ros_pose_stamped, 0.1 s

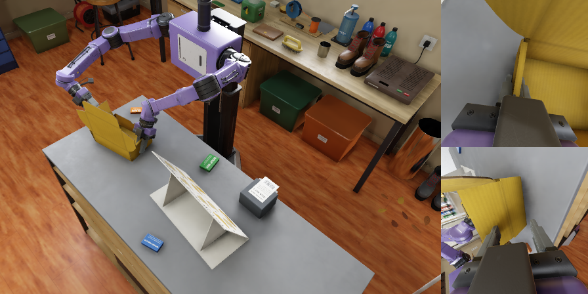R 586 -191 911, -17 78 -60, 13 -59 -80, 66. L 554 94 844, 50 12 -86, 21 -98 -2, 14. Base. Camera 1099 1035 2065, -51 -42 -75, -69 73 6
right_pose: {position: {x: 0.5856, y: -0.1910, z: 0.9110}, orientation: {x: -0.891, y: -0.096, z: 0.047, w: 0.442}}
right_gripper: {position: 0.0657}
left_pose: {position: {x: 0.5542, y: 0.0937, z: 0.8444}, orientation: {x: -0.958, y: -0.102, z: -0.265, w: 0.037}}
left_gripper: {position: 0.0138}
base: {forward: 0.0000, left: 0.0000, turn_left: 0.000}

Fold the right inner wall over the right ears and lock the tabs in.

right_pose: {position: {x: 0.5888, y: -0.1567, z: 0.9127}, orientation: {x: -0.888, y: -0.096, z: 0.047, w: 0.448}}
right_gripper: {position: 0.0687}
left_pose: {position: {x: 0.5573, y: 0.0959, z: 0.8370}, orientation: {x: -0.956, y: -0.102, z: -0.273, w: 0.043}}
left_gripper: {position: 0.0118}
base: {forward: -0.0002, left: 0.0000, turn_left: 0.000}
